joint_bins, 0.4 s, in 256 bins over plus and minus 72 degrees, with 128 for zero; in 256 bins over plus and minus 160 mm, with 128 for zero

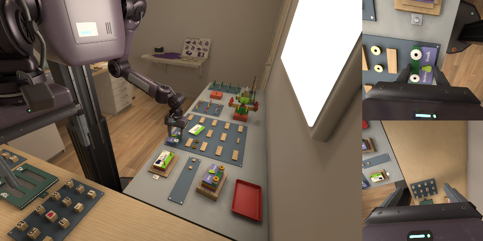R joints -27 128 17 122 -59 20 143, 399 -322 364, 0 0 -100, 0 -100 0, 110. L joints -27 -2 3 103 2 -75 96, 296 239 22, 0 0 -100, -98 -22 -1, 57. Torso joints 938. Base. Camera 715 -398 595, -44 73 -53, 84 54 3

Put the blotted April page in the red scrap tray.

128 128 128 128 128 128 128 255 128 128 128 130 128 126 128 153 128 128 128 128
